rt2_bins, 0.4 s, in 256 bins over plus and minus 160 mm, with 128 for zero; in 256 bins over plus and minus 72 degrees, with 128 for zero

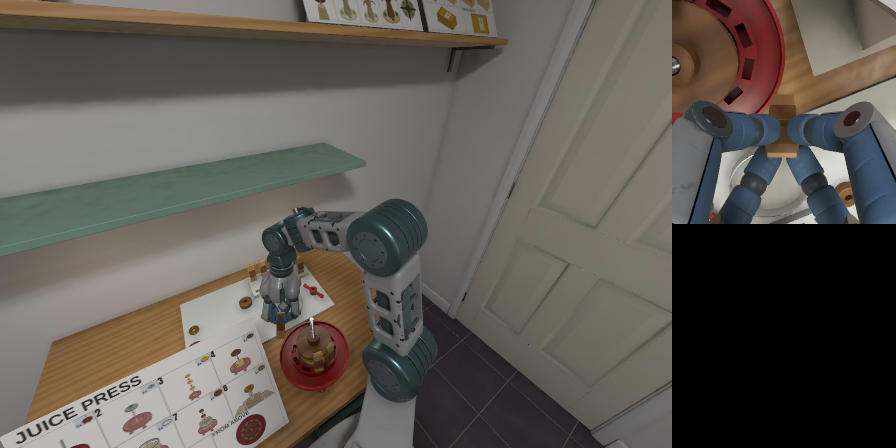R 462 7 180, -2 16 -99, 91 41 5, 14, tips 0 -17 156, 16 0 157, 0 16 157, -16 0 157. Base. Camera 14 114 781, 69 -46 -55, -55 -83 0

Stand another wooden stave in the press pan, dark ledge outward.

0 70 137 137 120 127 102 255 128 128 128 128 128 128 128 128 128 128 128 128 128 128 128
